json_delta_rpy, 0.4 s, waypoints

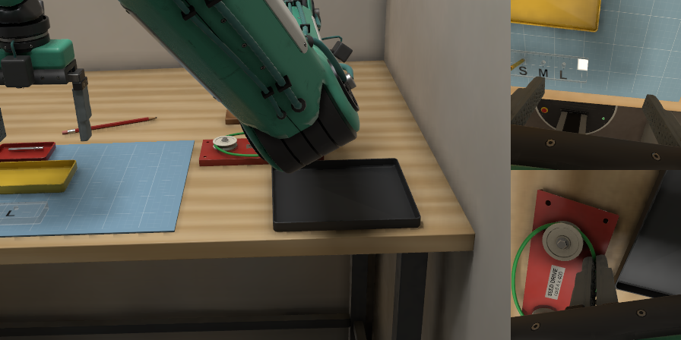R 664 -375 29, 0 -1 -100, -85 -52 0, 3. L 499 -49 128, 0 0 -100, 0 -100 0, 110. Camera -321 -423 476, 89 9 -44, 8 -100 -4

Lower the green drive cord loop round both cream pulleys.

{"right": {"position": {"x": 0.2, "y": 5.0, "z": 0.3}, "rotation": {"roll": 0.1, "pitch": 0.0, "yaw": -3.1}, "grip": 0.00}, "left": {"position": {"x": 0.2, "y": -0.2, "z": -0.1}}}
